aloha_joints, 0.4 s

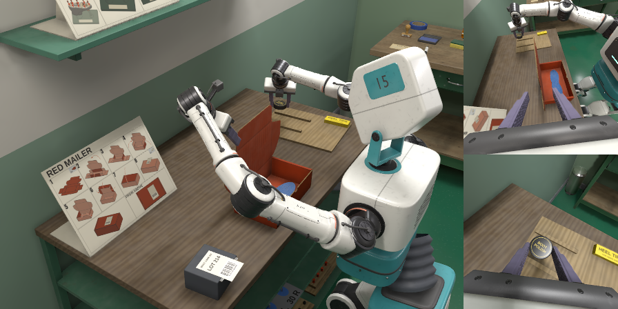R joints 107 28 -118 30 -94 80 -114, 680 -513 105, 23 -48 -85, -91 -42 -1, 58. L joints 129 37 -101 60 146 -94 127, 507 150 325, 2 -64 -76, -100 -3 0, 62. Torso joints 198. Base. Camera -224 1209 1106, 47 -69 -55, -83 -56 0
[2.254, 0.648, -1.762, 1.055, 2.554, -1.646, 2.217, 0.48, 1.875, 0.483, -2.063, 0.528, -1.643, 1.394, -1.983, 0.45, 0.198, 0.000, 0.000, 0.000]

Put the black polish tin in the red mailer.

[2.254, 0.651, -1.762, 1.060, 2.553, -1.643, 2.217, 0.48, 2.030, 0.641, -2.125, 0.942, -1.637, 1.421, -1.842, 0.37, 0.199, 0.000, 0.000, 0.000]
